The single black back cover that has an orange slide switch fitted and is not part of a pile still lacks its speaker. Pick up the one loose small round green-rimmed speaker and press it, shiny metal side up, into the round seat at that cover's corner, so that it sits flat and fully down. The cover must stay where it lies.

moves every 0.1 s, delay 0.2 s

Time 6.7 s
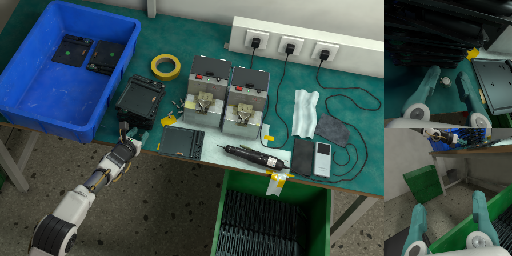C558 R549836335426507567567496574072e547767277 L473825451535541584592500461026e429771340

L501502503
L501503502
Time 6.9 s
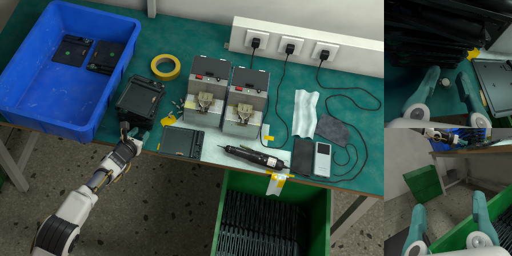C558 R549836335426507567567496574072e547767277 L473826452536541584592500461026e430772340

L501502502
L500502501
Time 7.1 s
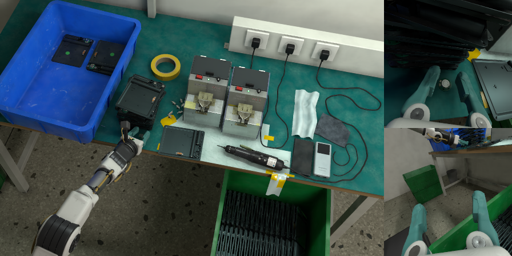C558 R549836335426507567567496574072e547767277 L473826452536541584592500461026e430774341

L500502501
L500502500
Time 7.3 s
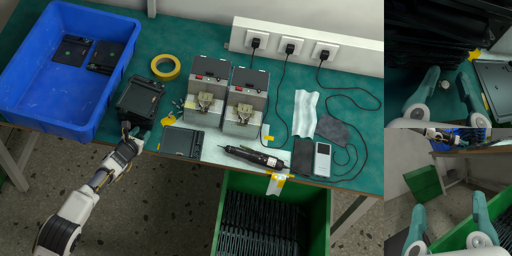C558 R549836335426507567567496574072e547767277 L474827453536541584592500461026e431774342

L500503499e508504499
L499503499e509503498
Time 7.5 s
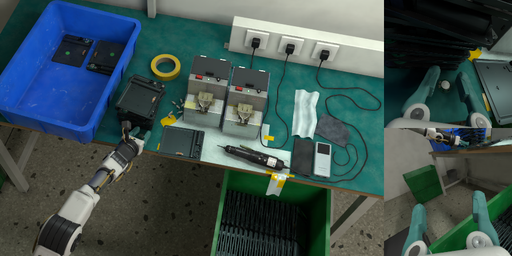C558 R549836335426507567567496574072e547767277 L474828453536541584592500461026e431775342

L499503499e506503499
L498503500e505504500
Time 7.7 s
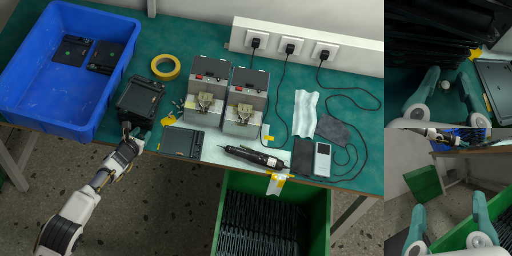C558 R549836335426507567567496574072e547767277 L474829453536541584592500461026e432776342

L499503499e504504500
L499499499e499500501
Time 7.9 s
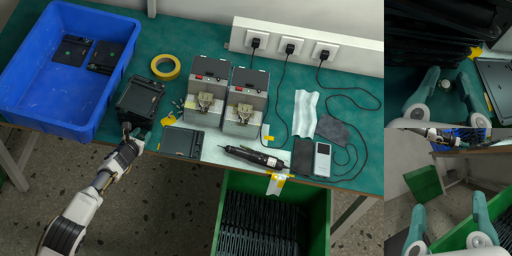C558 R549836334426507567567496574072e547767277 L474829453536541584592500461026e433776341

Le498499501
hold
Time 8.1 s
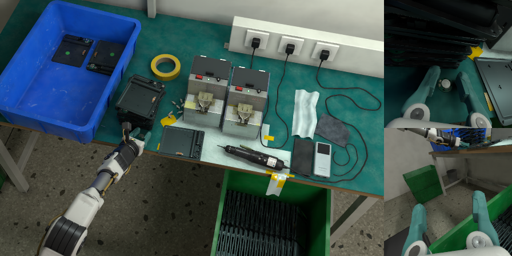C558 R549836334426507567567496574072e547767277 L474829453536540584592500461026e434777341

hold
hold
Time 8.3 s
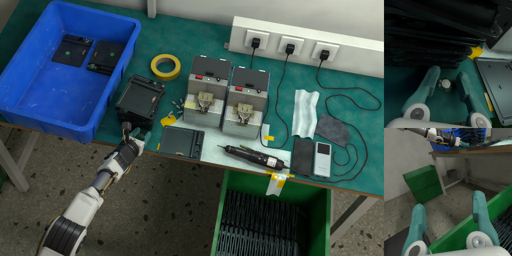C558 R549836335426507567567496574072e547767277 L474829453536541584592500461026e434776341

hold
L499499499500499500490
L499499499500499500490
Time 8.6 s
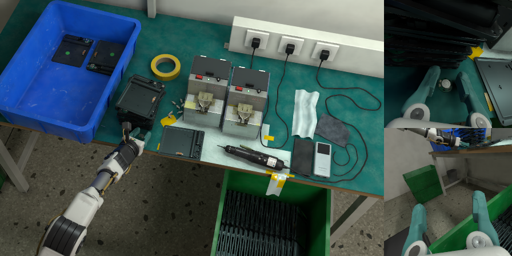C558 R549836335426507567567496574072e547767277 L474829453536541584592500461026e434776341

L499499499500500500482
hold
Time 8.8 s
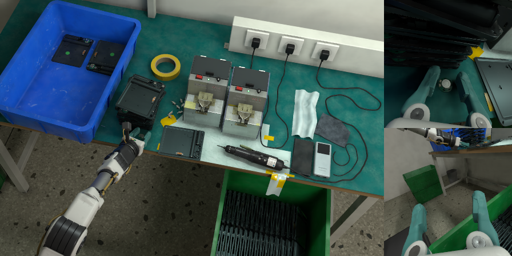C558 R549836335426507567567496574072e547767277 L474829453535541584592500462026e434776341

hold
hold
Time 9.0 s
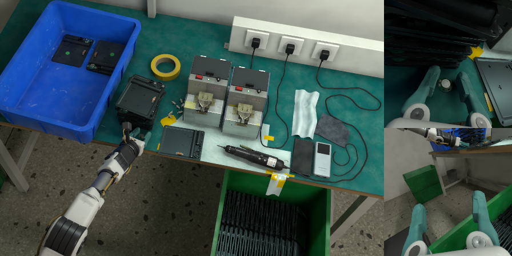C558 R549836335426507567567496574072e547767277 L474829453535541584592500462021e434776341

hold
hold
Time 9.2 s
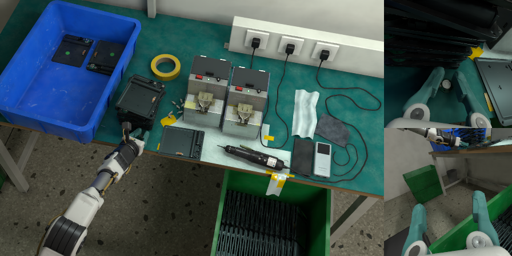C558 R549836334426507567567496574072e547767277 L474829453535541584592500462006e434776341

hold
L499500498500500499500
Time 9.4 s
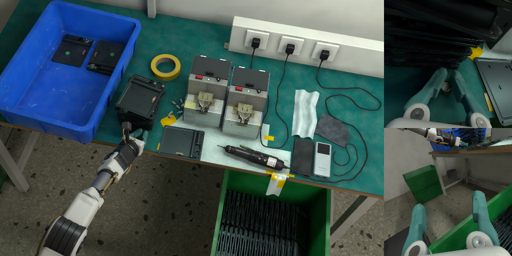C558 R549836334426507567567496574072e547767277 L474829453535541584592500462004e434776341

L498500495
L497500492
